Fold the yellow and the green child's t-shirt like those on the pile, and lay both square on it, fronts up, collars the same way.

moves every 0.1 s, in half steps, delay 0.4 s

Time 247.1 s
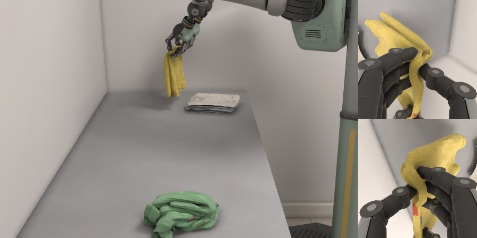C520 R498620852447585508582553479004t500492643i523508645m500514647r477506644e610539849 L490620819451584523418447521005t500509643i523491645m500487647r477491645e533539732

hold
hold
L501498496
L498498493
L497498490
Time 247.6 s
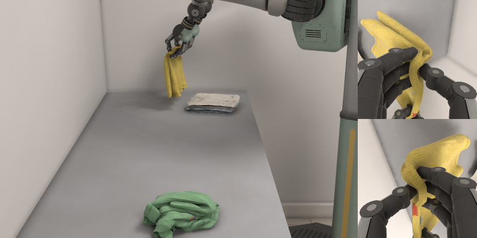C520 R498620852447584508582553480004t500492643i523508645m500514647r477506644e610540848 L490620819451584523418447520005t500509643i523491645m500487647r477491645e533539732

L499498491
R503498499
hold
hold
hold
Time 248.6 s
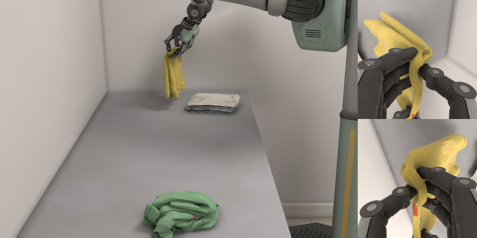C520 R498620852447584507582553480004t500492643i523508645m500514647r477506644e610540849 L489620818451584523418447520005t500509643i523491645m500487647r477491645e532539731

hold
hold
hold
hold
hold
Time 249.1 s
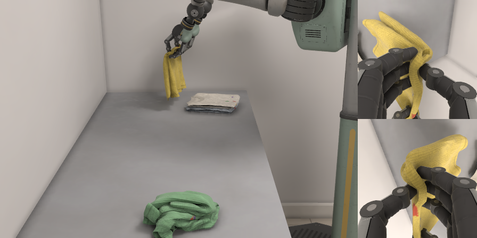C520 R498620852447584508582553480004t500492643i523508645m500514647r477506644e610540849 L489620818451584523418447520005t500509643i523491645m500487647r477491645e532539731

R505504498 L506504496
R510512497 L510512495
R517520496 L515518495
R519522494501500503500 L517522494501500503500
R524524492 L524526494
R529528492501500503500 L529528492501500503500
R535532492501500503500 L535530492
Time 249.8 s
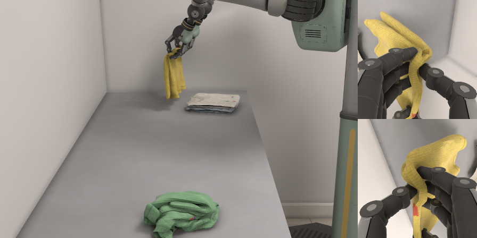C520 R499622852447584508582553480004t500492643i523508645m500514647r477506644e611541850 L490622818451584523418447520005t500509643i523491645m500487647r477491645e532540731

R538532491500500504500 L536532490501500503500
R538532491e520512516 L538532491500500504500
R538532489499500502500 L538532489
R538530489501500503500 L540530489501500503500
R540532489501500503500 L540532489501500503500
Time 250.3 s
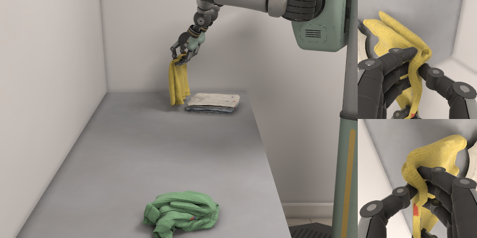C520 R506630850445583508581555480004t500492643i523508645m500514647r477506644e617545855 L497631817449583523419445520005t500509643i523491645m500487647r477491645e531544731

R539530487500498504500 L540530489500500504500e509514516
R540530489 L539530487
R540530489501500503500 L540528489501498503500
R541530488501500503500 L541530488
R541528488500500504500 L541530488501500503500
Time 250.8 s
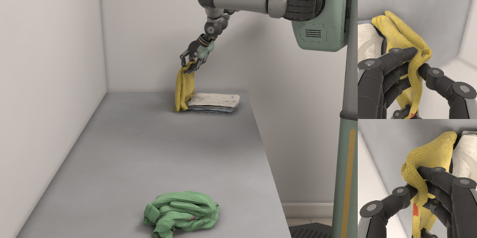C520 R516640848443582509579558481004t500492643i523508645m500514647r477506644e625548860 L508640815447581524421442519005t500509643i523492645m500487647r477491645e532549733

R541528488 L539528487500500504500
R541528488501500503500 L541528488
R540526489501500503500 L543528488501500503500
R543528488500500504500e524516509 L543528488501500503500
R543526488e521514506 L541528488501500503500
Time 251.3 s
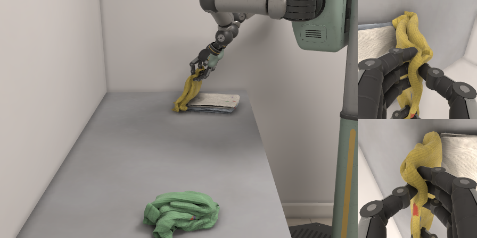C520 R527648845440580509578560481004t500492643i523508645m500514647r477506644e632553864 L519648812444579524422440519005t500509643i523492645m500487647r477491645e534554736

R543526488 L541528488501500503500
R541526488501500503500 L542528486500500504500
R541528488500500504500 L543526488
R541526488e533528508 L543526488501500503500
R543524488501500503500e537536505 L543526488501500503500
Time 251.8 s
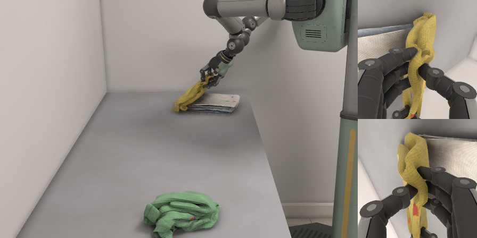C520 R538656842438578510576562482004t500492643i523508645m500514647r477506644e640557867 L530657809442578525424438518005t500509643i523492645m500487647r477491645e538560740

R543524488500500504500 L542526486500500504500
R540522489 L539522487
R538522489501500503500 L536520488
R529516490e525522501 L532518488501498503500
R527516491501500503500e530526500 L527516491
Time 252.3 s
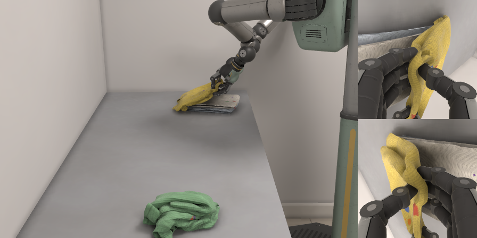C520 R549664840436576510574565482004t500492643i523508645m500514647r477506644e649564868 L541664807440576525426435518005t500509643i523492645m500487647r477491645e544568745

R522510491e523520500 L524512492
R517506494 L517506494
R508502496 L510504495
R503502497
hold
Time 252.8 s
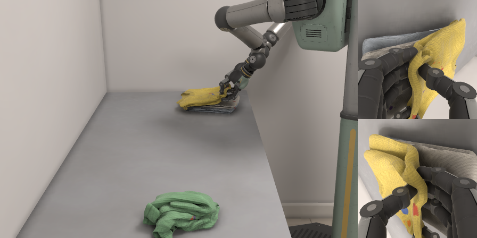C520 R558670837435575511573566482004t500492643i523508645m500514647r477506644e657570869 L550670805438574525427434518005t500509643i523492645m500487647r477491645e550573749

hold
hold
hold
R501496496
hold
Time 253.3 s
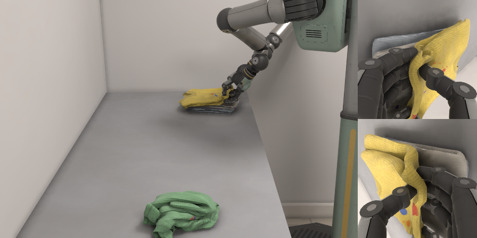C520 R560671837434575511573566482004t500492643i523508645m500514647r477506644e657571869 L551671804438574525427434518005t500509643i523492645m500487647r477491645e550574749

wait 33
R508500496 L508500495
R515504495 L517504494
R520506492 L522506493
R522504493 L522504493
R519504494 L522504493e517504511
R515504495 L520504492e517504511
